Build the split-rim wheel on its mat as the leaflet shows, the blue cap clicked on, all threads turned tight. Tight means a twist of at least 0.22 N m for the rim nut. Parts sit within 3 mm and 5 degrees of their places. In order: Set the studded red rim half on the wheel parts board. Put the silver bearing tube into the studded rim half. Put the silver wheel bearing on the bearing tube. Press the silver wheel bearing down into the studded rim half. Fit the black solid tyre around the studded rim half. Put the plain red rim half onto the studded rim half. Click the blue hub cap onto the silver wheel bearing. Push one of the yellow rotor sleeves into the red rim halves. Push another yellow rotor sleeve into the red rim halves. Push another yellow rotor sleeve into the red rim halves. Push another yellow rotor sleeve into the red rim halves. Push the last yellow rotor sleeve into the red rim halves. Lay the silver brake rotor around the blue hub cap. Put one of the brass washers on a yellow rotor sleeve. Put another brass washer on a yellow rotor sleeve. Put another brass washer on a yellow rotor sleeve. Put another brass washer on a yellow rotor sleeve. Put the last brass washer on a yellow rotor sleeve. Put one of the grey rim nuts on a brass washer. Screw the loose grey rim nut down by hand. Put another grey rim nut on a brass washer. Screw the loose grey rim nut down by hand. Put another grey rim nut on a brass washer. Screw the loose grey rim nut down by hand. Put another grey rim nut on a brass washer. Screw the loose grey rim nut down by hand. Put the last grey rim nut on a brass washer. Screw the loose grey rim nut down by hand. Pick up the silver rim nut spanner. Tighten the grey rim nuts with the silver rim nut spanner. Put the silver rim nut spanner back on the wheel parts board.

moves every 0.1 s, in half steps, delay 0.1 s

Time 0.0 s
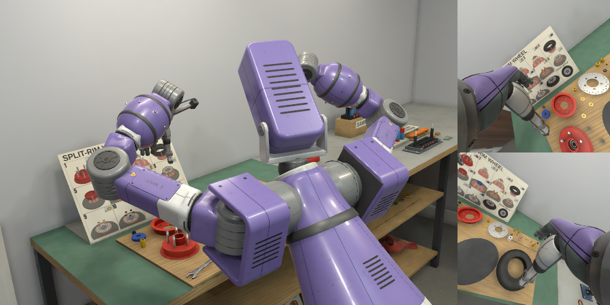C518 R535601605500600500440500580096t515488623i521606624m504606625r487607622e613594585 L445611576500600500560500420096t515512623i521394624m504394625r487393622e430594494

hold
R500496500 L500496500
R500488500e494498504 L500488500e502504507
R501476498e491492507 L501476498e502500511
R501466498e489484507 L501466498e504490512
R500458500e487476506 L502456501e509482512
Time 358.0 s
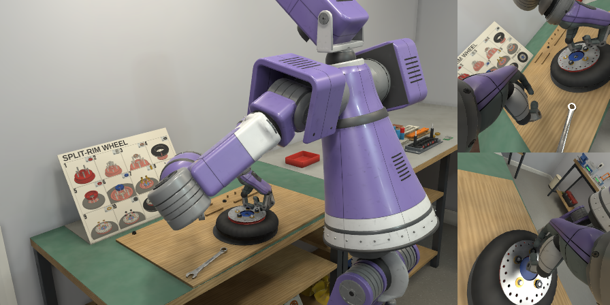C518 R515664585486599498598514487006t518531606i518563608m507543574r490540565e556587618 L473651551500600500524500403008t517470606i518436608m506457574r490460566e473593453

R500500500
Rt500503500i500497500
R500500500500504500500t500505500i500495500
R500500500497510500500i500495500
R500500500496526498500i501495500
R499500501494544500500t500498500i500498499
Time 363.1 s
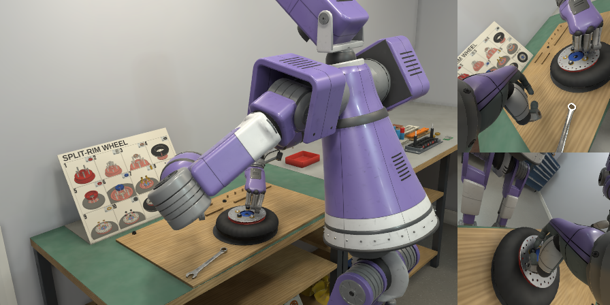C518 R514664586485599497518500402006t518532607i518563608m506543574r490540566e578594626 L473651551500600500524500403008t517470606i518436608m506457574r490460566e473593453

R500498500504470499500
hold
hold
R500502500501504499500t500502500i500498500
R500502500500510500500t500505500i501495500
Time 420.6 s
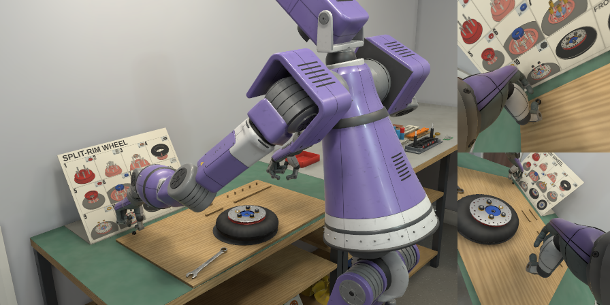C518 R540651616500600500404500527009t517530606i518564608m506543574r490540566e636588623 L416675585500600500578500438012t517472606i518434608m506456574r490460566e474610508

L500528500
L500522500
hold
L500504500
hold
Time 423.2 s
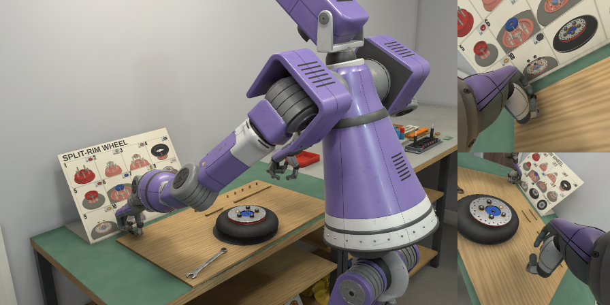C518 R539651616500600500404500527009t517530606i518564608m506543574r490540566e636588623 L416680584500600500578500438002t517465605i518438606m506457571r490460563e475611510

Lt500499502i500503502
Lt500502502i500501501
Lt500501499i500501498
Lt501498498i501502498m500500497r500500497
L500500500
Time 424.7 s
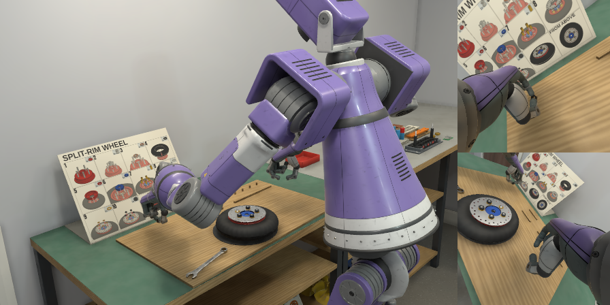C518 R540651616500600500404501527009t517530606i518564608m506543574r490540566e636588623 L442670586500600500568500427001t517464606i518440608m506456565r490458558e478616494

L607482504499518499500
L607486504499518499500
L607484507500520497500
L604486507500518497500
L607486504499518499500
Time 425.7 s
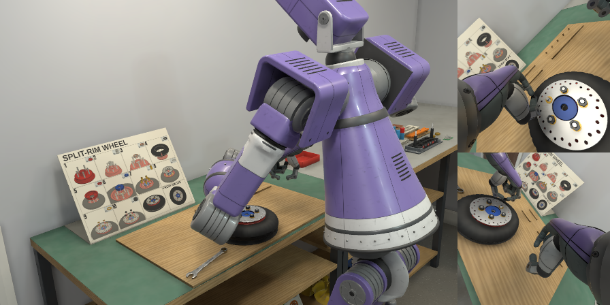C518 R540651616500600500404500527009t517530606i518564608m506543574r490540566e636588623 L496662588500600500543501409001t518464606i518440608m506456564r490458558e489625493

hold
hold
L500500500
hold
Le489494500
Le469478504
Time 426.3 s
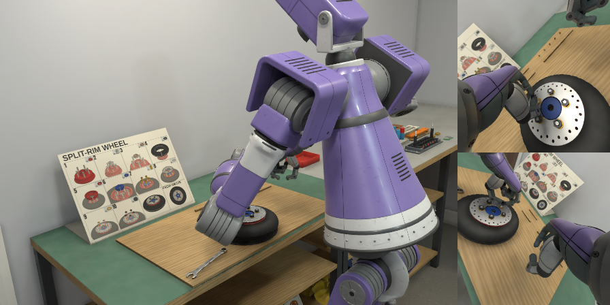C518 R539651616500600500404500527009t517530606i518564608m506543574r490540566e636588623 L499662588500600500541500409001t518464606i518440608m506456564r490458558e489625494

Le450464508
L499500501e446456512
Le446454515
Le448452518
Le453452519
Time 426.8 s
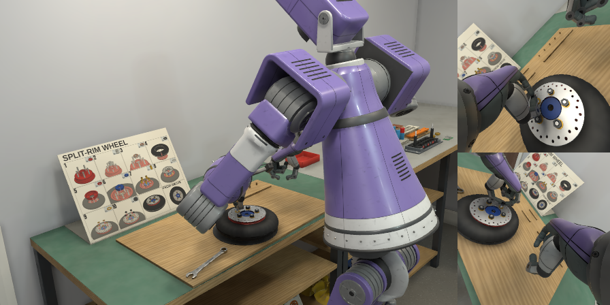C518 R539651616500600500404501527009t517530606i518564608m506543574r490540566e636588623 L499662588500600500541500409001t518464606i518440608m506456564r490458558e476614497

Le462458518
hold
hold
hold
L500500500
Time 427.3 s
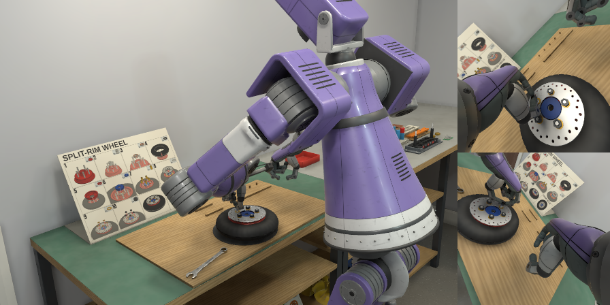C518 R539651616500600500404500527009t517530606i518564608m506543574r490540566e636588623 L499662588500600500541500409001t518464606i518440608m506456564r490458558e471609500

hold
L500502500
L500504497
L500508497
L499510499
L500508500
hold
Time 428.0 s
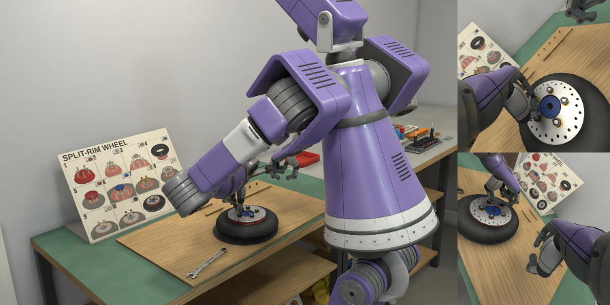C518 R539651616500600500404500527009t517530606i518564608m506543574r490540566e636588623 L499664588500600500541500409001t517464606i518441607m506456564r490458558e472609499

hold
L500504500500524500500t501496499i501504499
L500504500500550500500t501493497i501506497r500499499e469462490
L501504501499578499500i501507497
L501504501499596499500m500499499r500499499
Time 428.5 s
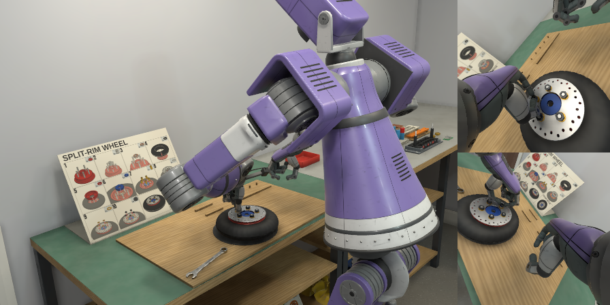C518 R539651616500600500404500527009t517530606i518564608m506543574r490540566e636588623 L499664588500600500510500400001t517464605i518440607m506456564r490457557e466602498

L501504501500594500500
L501504501500582500500r500500499
L500504500499574499500
L499504501499570499500
L499504501500570500500
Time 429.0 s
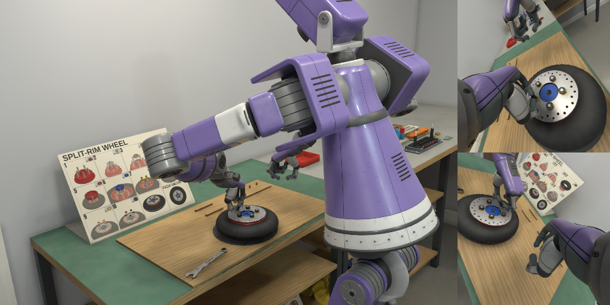C518 R540651616500600500404501527009t517530606i518564608m506543574r490540566e636588623 L499664589500600499439499421002t518464605i518440607m506455563r490457556e460587507

L500504500500572500500
L501504501500586500500
L501504501500600500500
L503504500501608499500e540508588
L503504500499610499500
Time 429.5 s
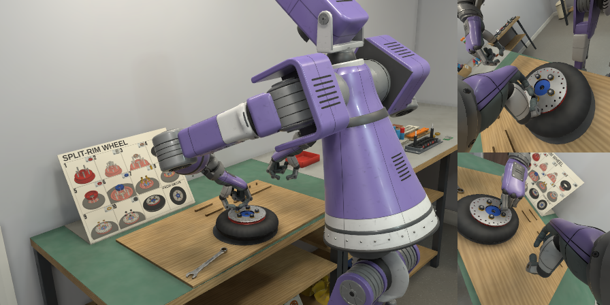C518 R540651616500600500404500527009t517530606i518564608m506543574r490540566e636588623 L499664589500600500401500489001t518464605i518440607m506455563r490457556e466589523

L504502499500612500500
L503502497500612500500
L503502497499608501500e560488583
L502502496499608501500
L502502496499610501500
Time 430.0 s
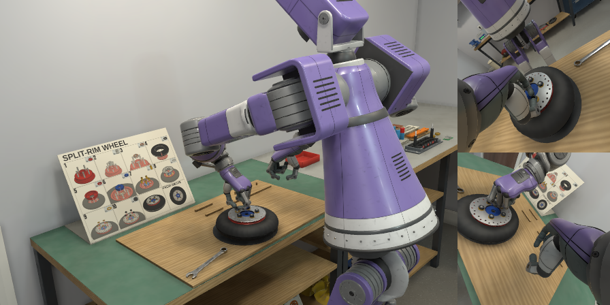C518 R540651616500600500404501527009t517530606i518564608m506543574r490540566e636588623 L500664589500600500437500577002t518464606i518440608m506455563r490457556e481588545

L500502497499604501500e539484543
L500502497500572500500
L499502499500528500500
hold
hold
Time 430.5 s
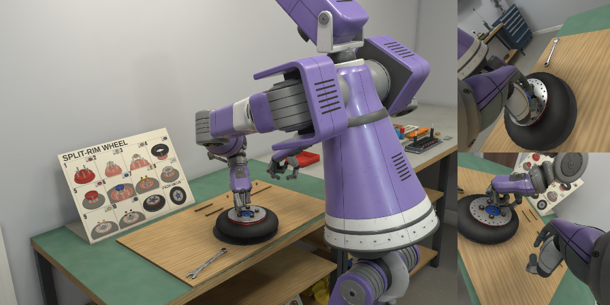C518 R540651616500600500404500527009t517530606i518564608m506543574r490540566e636588623 L501664589500600500483500599002t518464606i518440608m506455563r490457556e486585551

L499502499499500499500t500494498i501506497
L497502500497500494500t500498499i500502499
L496504498492498486500t500501500i500499500
L496504498488492478500e524530502
L497504500488458484500t501502500i500498500
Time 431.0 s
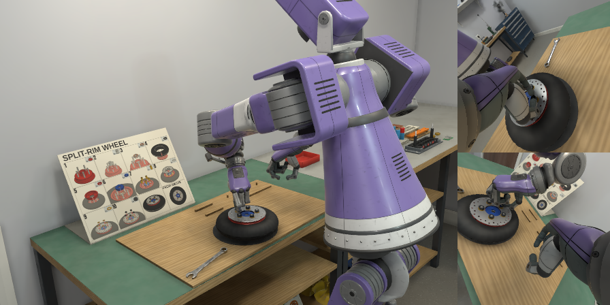C518 R540651616500600500404500527009t517530606i518564608m506543574r490540566e636588623 L500664589509599495482507598003t517465605i518440608m506455563r490457556e488588551

L500504500489420497500i500498500
L500504500487400507500
L499502501487396507500t500501500
L499500501487396507500
L499500501487396507500
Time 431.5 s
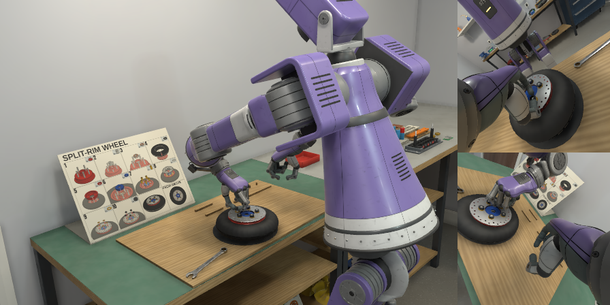C518 R539651616500600500404500527009t517530606i518564608m506543574r490540566e636588623 L500665589512599493415514551006t518467605i518438608m506455563r490457556e481594541

L499500501488394505500m500501505r500502504
L499498501488396505500t500501501m500500506r500503506e439512398
L499498501488396505500m500500506r500502508
L500498500488396505500m500501505
L499498499488400505500m500501504
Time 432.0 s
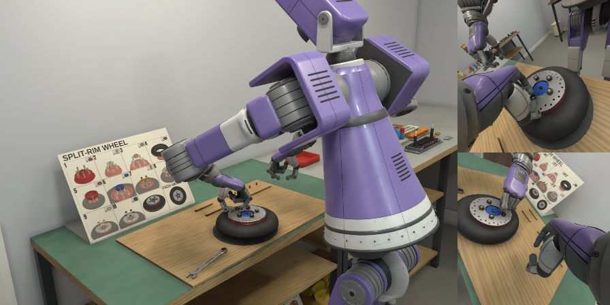C518 R539651616500600500404500527009t517530606i518564608m506543574r490540566e636588623 L500665589512599492409508460006t517468606i518438608m506455570r490460564e467598516

L499498499490402507500m500501503e469482425
L499500499490410507500r500500501
L501498499493418504500m500500501e486490456
L506500497491422502500r500500501e509530454
L504498499490416504500e533566453
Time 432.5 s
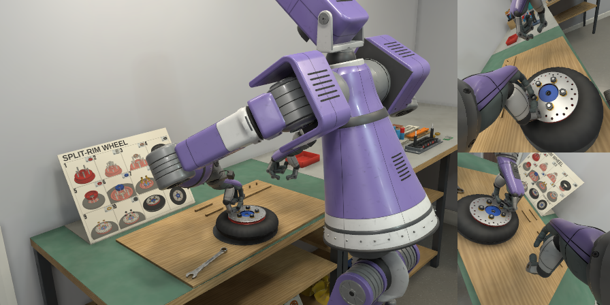C518 R539651616500600500404501527009t517530606i518564608m506543574r490540566e636588623 L500665588513599493465498406006t518468606i518438608m506456573r490460565e463597501

L499500499490410507500m500500501
L497500500488400508500
L499500501488396508500
L500500500487394509500
L500500497486394508500r500500501
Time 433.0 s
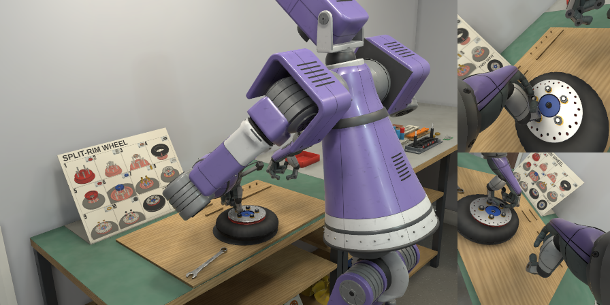C518 R539651616500600500404501527009t517530606i518564608m506543574r490540566e636588623 L499665588513599494550488414006t518468606i518438608m506456574r490460565e475613500

L501500499486394508500e562544568
L501500499486402508500
L501500499490434507500
Le517504525
L501500499
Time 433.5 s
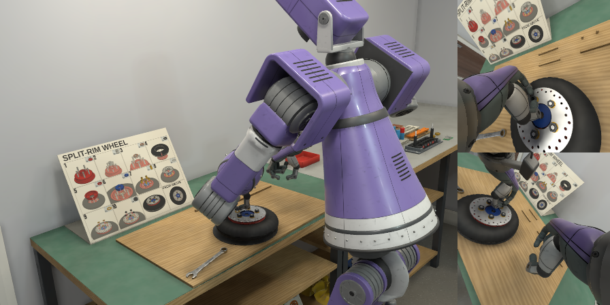C518 R540651616500600500404500527009t517530606i518564608m506543574r490540566e636588623 L500665588513599495593486466006t518468607i518438608m506456574r490460566e487621512

hold
hold
hold
L500502500500504500500t500495500i500505500
L500502500500510500500
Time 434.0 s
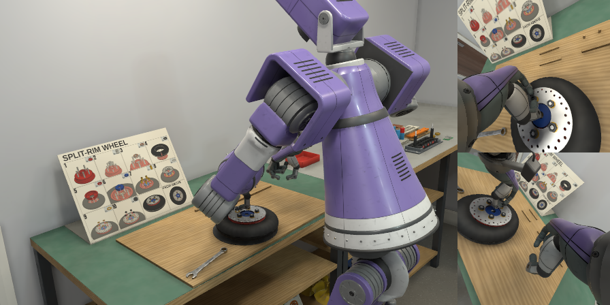C518 R540651616500600500404500527009t517530606i518564608m506543574r490540566e636588623 L500665588513599494593486465005t518468606i518438608m506456574r490460566e487620512

L500500500503524497500t500497500i500505500
L497500500506542497500t500502500i500501500
L497502500509570495500t501498498i501504498m500500499r500500499
L499502501512594492500t500494496i501507496m500500497r500500497e436458442
L499500501514608492500t501491495i502508495
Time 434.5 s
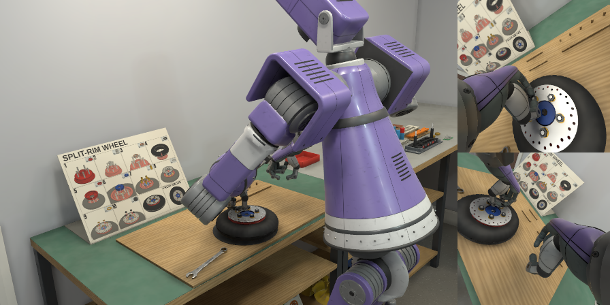C518 R540651616500600500404500527009t517530606i518564608m506543574r490540566e636588623 L499665588513599493564487425002t518466606i518442608m507456573r490460565e478615503

L499500501514610492500m500500497r500500497
L501500501513604491500t501491497i502509496m500500497r500500497
L501500501513598491500m500500497e452432501
L501498501513590491500t501492497m500500497r500500497
R500500500 L499500501512582492500m500500497r500500497
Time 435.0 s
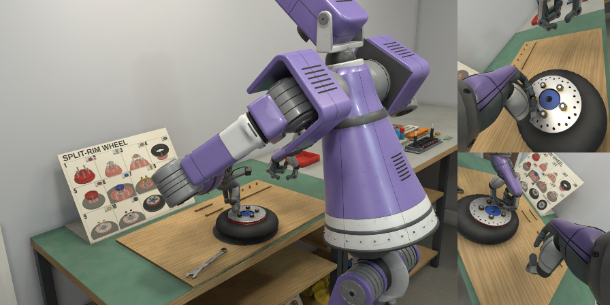C518 R539651616500600500404500527009t517530606i518564608m506543574r490540566e636588623 L500665588513599493478496403000t517465606i519442608m507456568r490460561e465599500

L499500501510582493500
L499500501512586495500m500500497r500499497
L501500501513590493500
L501500501513598493500
L501500501513604493500i501510494m500499498r500499499
